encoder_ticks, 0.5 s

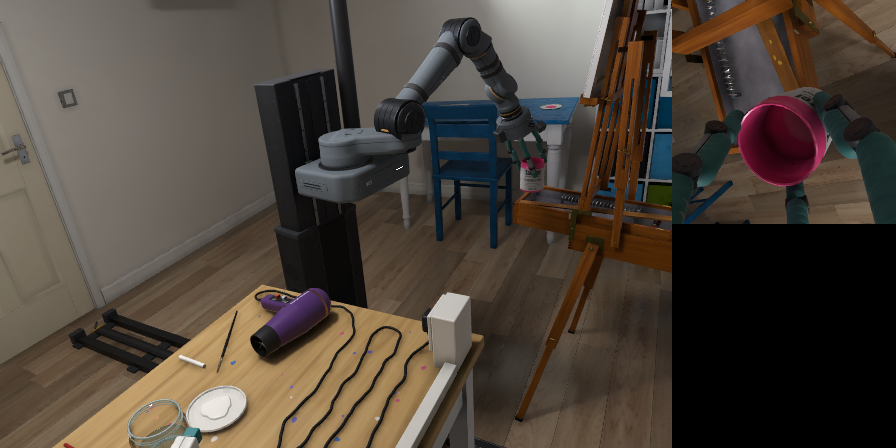R joints -29 -49 47 97 -31 18 -111, 336 572 122, 19 35 -92, 51 -84 -21, 72. Torso joints 790. Base. Camera 984 -939 673, -67 63 -40, 72 68 -13
1716,1490,2578,3150,1695,2251,786,72,790,0,0,2048

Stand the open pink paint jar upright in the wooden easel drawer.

1564,1691,2772,2786,1900,2424,420,64,790,0,0,2048
